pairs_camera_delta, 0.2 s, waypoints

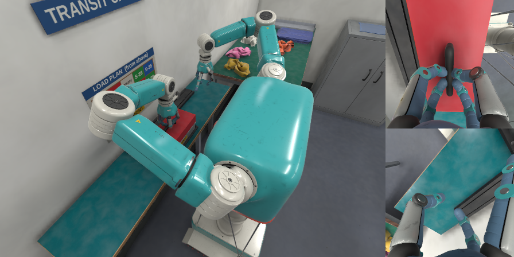R 64 -255 1046, 1 69 73, -88 -34 33, 26, tips 0 -19 124, 96 0 108, 0 20 123, -96 0 109. L -107 -21 865, 1 67 75, 96 -21 18, 12, tips 0 12 121, 14 0 122, 0 -14 121, -13 0 121. Base. Camera 744, -2 -69 -73

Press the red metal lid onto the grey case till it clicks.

R: position x=+0 y=+0 z=+1 rotation rx=+0.0 ry=+0.0 rz=+0.0 grip=+1 thumb thumb_x=+0 thumb_y=+0 thumb_z=+0 index index_x=-1 index_y=+0 index_z=+0 middle middle_x=+0 middle_y=+0 middle_z=+0 ring ring_x=+1 ring_y=+0 ring_z=+1 | L: position x=+0 y=+8 z=+9 rotation rx=-0.5 ry=+0.2 rz=-0.2 grip=-12 thumb thumb_x=+0 thumb_y=-23 thumb_z=-17 index index_x=-38 index_y=-1 index_z=-35 middle middle_x=+1 middle_y=+37 middle_z=-34 ring ring_x=+36 ring_y=-2 ring_z=-33 | base forward=+0 left=+0 turn_left=+0.0
